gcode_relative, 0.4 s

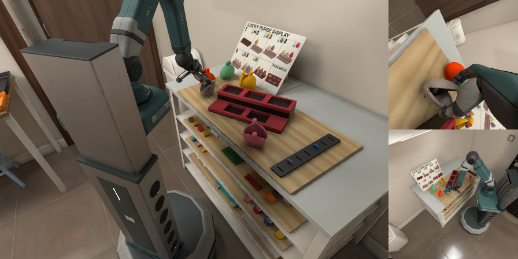R 515 -77 886, 25 -50 -83, 86 50 -4, 67, tips 15 6 124, 21 88 126, 4 87 125. Base. Camera -439 -507 1440, 67 38 -63, 42 -90 -9

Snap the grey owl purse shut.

G91 G1 X-0.1 Y0.2 Z3.1 A0.0 B0.0 C0.0 S36.5
M100 (thumb) 1.8 23.2 -3.0
M100 (index) 0.0 -11.4 -1.0
M100 (middle) -0.1 -3.7 -0.6
